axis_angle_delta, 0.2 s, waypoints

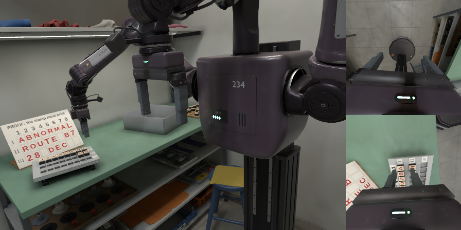R 331 -644 137, 0 0 -100, 15 99 0, 38. L 374 7 344, 0 0 -100, 0 -100 0, 110. Base. Camera 648 376 469, -61 -74 -27, -76 65 -8

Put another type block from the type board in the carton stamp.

right position: -2.6 -1.6 0.5; rotation: 0.02 0.01 1.00 3.5
left position: 0.0 0.0 0.0; rotation: 0.67 -0.74 -0.03 0.1
base: 0.0 0.0 0.0
